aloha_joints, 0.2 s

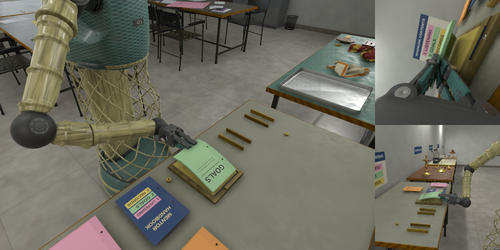R joints 37 48 85 113 -61 96 23, 626 -229 61, 95 -26 17, 17 -3 -99, 6. Torso joints 748. Base. Camera 964 -765 653, -43 66 -61, 84 55 0
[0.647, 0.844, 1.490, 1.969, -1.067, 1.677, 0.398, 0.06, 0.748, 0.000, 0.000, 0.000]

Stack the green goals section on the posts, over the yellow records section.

[0.647, 0.843, 1.491, 1.969, -1.060, 1.675, 0.402, 0.00, 0.748, 0.000, 0.000, 0.000]
